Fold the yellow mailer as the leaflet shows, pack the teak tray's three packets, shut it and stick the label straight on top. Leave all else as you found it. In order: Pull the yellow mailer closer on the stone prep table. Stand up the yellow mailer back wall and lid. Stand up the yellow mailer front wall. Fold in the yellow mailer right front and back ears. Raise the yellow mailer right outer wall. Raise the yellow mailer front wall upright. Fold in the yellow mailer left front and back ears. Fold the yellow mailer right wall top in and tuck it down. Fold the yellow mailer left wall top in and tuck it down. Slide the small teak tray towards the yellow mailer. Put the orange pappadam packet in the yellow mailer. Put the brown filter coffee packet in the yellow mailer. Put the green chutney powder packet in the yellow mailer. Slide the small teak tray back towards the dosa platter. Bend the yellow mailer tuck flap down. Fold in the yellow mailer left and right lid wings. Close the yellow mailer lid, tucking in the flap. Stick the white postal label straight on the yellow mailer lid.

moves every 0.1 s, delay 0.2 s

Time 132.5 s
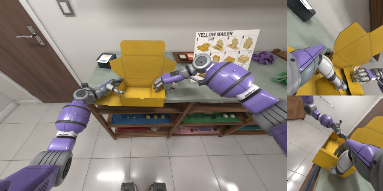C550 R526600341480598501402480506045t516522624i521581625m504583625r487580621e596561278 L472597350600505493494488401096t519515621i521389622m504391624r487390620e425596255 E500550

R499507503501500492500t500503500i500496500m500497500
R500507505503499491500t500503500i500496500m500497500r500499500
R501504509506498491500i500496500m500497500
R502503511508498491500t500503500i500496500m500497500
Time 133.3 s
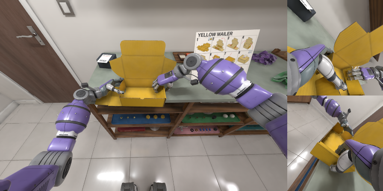C550 R527604346501598519400500502032t516529624i521576625m504576625r487578621e594559281 L472597350600505493494488401096t519515621i521389622m504391624r487390620e425596255 E500550

R501502506520500498500t500502499i500495499
R501502506520500498500t500502499m500498500
R501503506520499498500t500502500i499496500r500499500
R500502506520499498500t500503500i499495500
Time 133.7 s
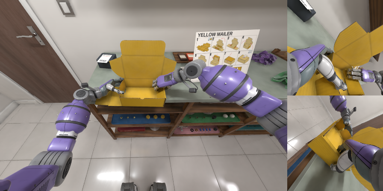C550 R527604350504589546400503502026t516531623i522573625m504573625r487578621e599560275 L472597350600505493494488401096t519515621i521389622m504391624r487390620e425596255 E500550

R500503506520500498500t500504500i499495500m500498500
R500503506519500499500t500505499i500494499m500497500r500499500
R500502504512499499500t500506498i500493498m500497499
Rt500507498i500493499m500497500r500498500e502499498
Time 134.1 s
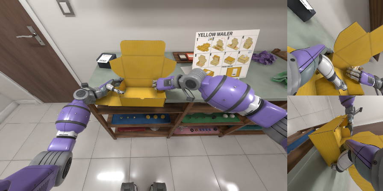C550 R527604353505573569400505503021t516534623i521571625m504570625r487577621e601564270 L472597350600505493494488401096t519515621i521389622m504391624r487390620e425596255 E500550

Rt500508498i500493499m500497500
Rt501509497r500498500
Rt501507498m500498499
Rt500499501i500499500m500501500
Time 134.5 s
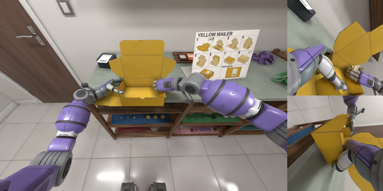C550 R527604354505569572400505502014t516537622i521566625m504567625r487575621e602564270 L472598350600505493494488401096t519516621i521389622m504391624r487390620e425596255 E500550

Rt500498501
Rt500497501i500501500
Rt500499500
R501500500
